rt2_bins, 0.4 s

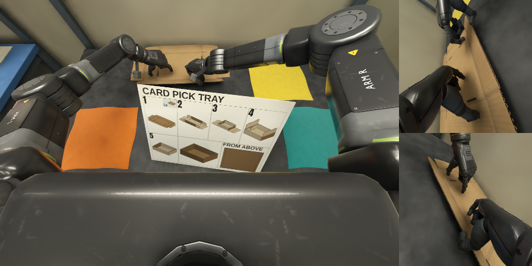R 565 25 30, 9 8 -99, 76 64 12, 27, tips 15 18 106, 16 77 107, 6 43 74, -10 41 66, -21 39 60. L 635 193 16, 30 7 -95, -27 96 -1, 64, tips 17 9 122, 16 -96 126, 6 -44 75, -10 -40 66, -22 -39 60. Base. Head 0 66. Camera 59 0 574, 39 0 -92, 0 -100 0

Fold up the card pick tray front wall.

0 131 128 132 128 128 128 189 128 127 128 128 128 128 128 128 128 128 128 128 128 128 128 128 128 128 128 128 128 94 128 128 128 128 128 128 128 128 128 128 128 128 128 128 128 128 128 128 128 128
